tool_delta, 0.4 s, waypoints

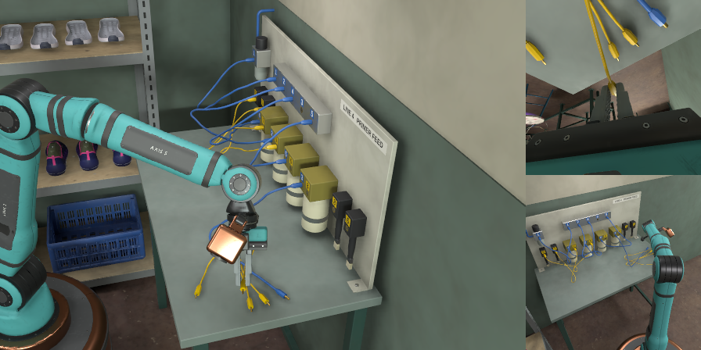R -23 893 963, 3 88 -48, 100 -5 -2, 11. Camera 983, 1 53 85, 100 -2 0

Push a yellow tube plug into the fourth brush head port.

R428593487457507461489
